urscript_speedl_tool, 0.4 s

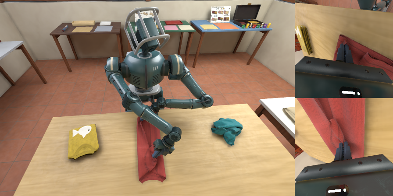R 51 810 340, -48 85 -19, 87 49 2, 3. L -35 819 620, -64 77 -6, 77 64 5, 2. Base. Camera 842, 0 70 72, 100 -1 0

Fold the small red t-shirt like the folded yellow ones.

speedl(in_tool([0.001, -0.010, 0.009, -0.03, 0.01, 0.00]), a=5) # right
rq_move(255) # right
speedl(in_tool([0.001, -0.003, 0.003, -0.06, 0.00, 0.00]), a=5) # left
rq_move(255) # left
set_base([0.000, 0.000, 0.000])
